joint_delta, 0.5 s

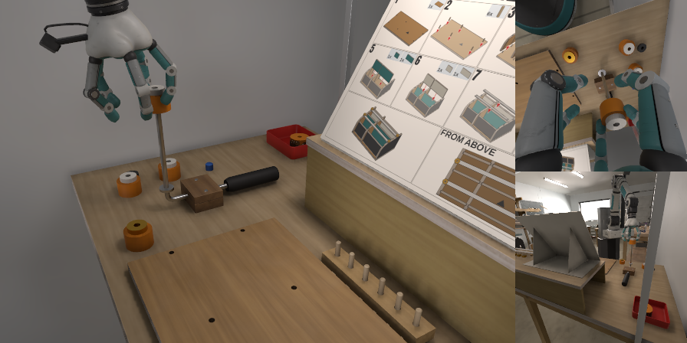R joints 11 9 120 -2 42 15, 528 -98 229, 16 -6 -99, 90 -40 17, 77, tips 0 -46 147, 44 -14 146, 28 38 147, -27 37 147, -44 -14 146. Torso joints 672. Base. Camera -80 -498 455, 85 27 -45, 30 -96 0

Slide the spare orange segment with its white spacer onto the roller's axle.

R502504501501496497485t500500500i500500500m486498498r515498497l500500500 B500500500
